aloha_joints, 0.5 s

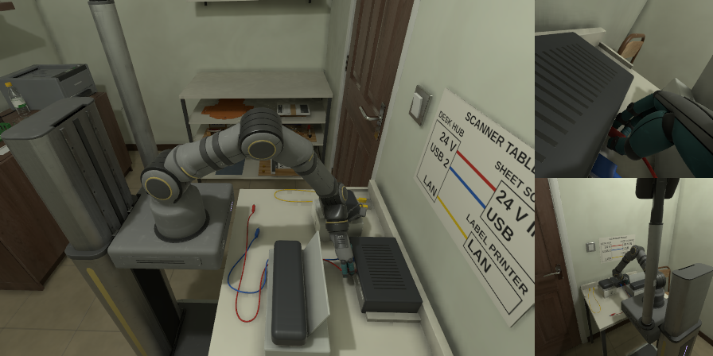R joints 9 55 22 95 104 -62 -21, 520 -52 814, 20 -6 -98, -8 -100 5, 8, tips 13 29 104, 22 49 106, 5 50 105. Torso joints 578. Base. Camera 329 -545 1494, -4 81 -59, 100 4 -2
[0.157, 0.961, 0.385, 1.658, 1.819, -1.079, -0.366, 0.10, 0.013, 0.029, 0.104, 0.022, 0.049, 0.106, 0.005, 0.050, 0.105, 0.578, 0.000, 0.000, 0.000]

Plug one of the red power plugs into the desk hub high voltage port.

[0.156, 0.830, 0.413, 1.778, 1.800, -1.073, -0.387, 0.19, 0.014, 0.025, 0.105, 0.022, 0.055, 0.106, 0.005, 0.054, 0.105, 0.578, 0.000, 0.000, 0.000]
